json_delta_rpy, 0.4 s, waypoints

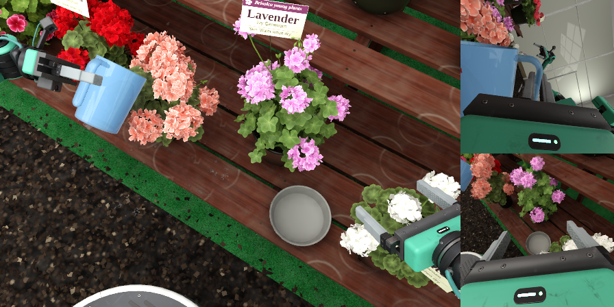R 613 -247 747, 48 64 -60, 81 -58 3, 110. L 542 362 725, 23 -97 8, -46 -3 89, 10. Camera 317 -102 1348, 34 21 -92, 53 -85 0

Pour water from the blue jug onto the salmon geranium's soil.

{"right": {"position": {"x": 0.1, "y": 0.1, "z": 0.0}, "rotation": {"roll": 0.0, "pitch": -0.1, "yaw": 0.0}}, "left": {"position": {"x": 3.3, "y": -0.1, "z": 2.2}, "rotation": {"roll": -0.1, "pitch": 1.2, "yaw": 0.0}, "grip": 0.00}}
